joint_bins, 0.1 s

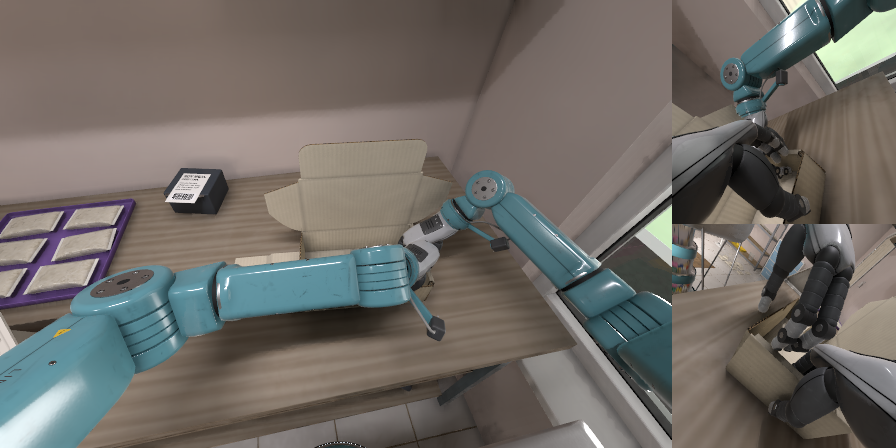R joints 34 39 -23 88 79 -84 -66, 466 -259 27, 0 0 -100, 11 99 0, 5, tips 14 33 124, 21 53 125, 4 54 125. L joints 68 -7 -89 91 25 -64 54, 391 -218 89, 10 -13 -99, -63 75 -17, 61, tips 15 -9 125, 21 -85 126, 4 -84 126. Torso joints 303. Base. Head -11 48. Camera 147 -16 557, 66 -13 -74, -20 -98 0

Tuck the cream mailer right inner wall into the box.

128 128 128 128 128 128 128 0 128 128 128 128 128 128 128 128 128 130 128 130 130 130 125 128 161 128 128 128 128 128 128 128 128 128 128 128 128 128 128 128
